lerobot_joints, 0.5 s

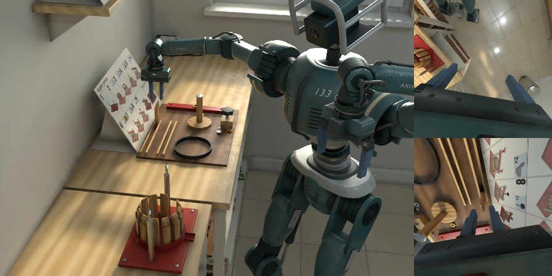R joints 115 109 -117 63 -96 84 -88, 180 -749 148, 0 0 -100, 70 -71 0, 28. L joints -3 128 30 108 135 -98 33, 334 319 479, 0 0 -100, 0 100 0, 110. Torso joints 458. Base. Camera 1185 964 1158, -51 -69 -52, -81 59 1
{"right_j1.pos": 115.5, "right_j2.pos": 109.0, "right_j3.pos": -116.7, "right_j4.pos": 63.1, "right_j5.pos": -96.2, "right_j6.pos": 84.1, "right_j7.pos": -88.4, "right_grip.pos": 25, "left_j1.pos": -2.9, "left_j2.pos": 128.4, "left_j3.pos": 29.9, "left_j4.pos": 107.8, "left_j5.pos": 134.6, "left_j6.pos": -98.0, "left_j7.pos": 32.7, "left_grip.pos": 100, "t1.pos": 457.5, "forward.pos": 0.0, "left.pos": 0.0, "turn_left.pos": 0.0}

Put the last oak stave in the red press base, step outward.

{"right_j1.pos": 116.3, "right_j2.pos": 109.1, "right_j3.pos": -121.7, "right_j4.pos": 62.3, "right_j5.pos": -94.2, "right_j6.pos": 79.2, "right_j7.pos": -89.3, "right_grip.pos": 25, "left_j1.pos": -2.9, "left_j2.pos": 128.5, "left_j3.pos": 30.0, "left_j4.pos": 107.6, "left_j5.pos": 134.7, "left_j6.pos": -98.2, "left_j7.pos": 32.6, "left_grip.pos": 100, "t1.pos": 456.2, "forward.pos": -0.1, "left.pos": 0.0, "turn_left.pos": 0.0}
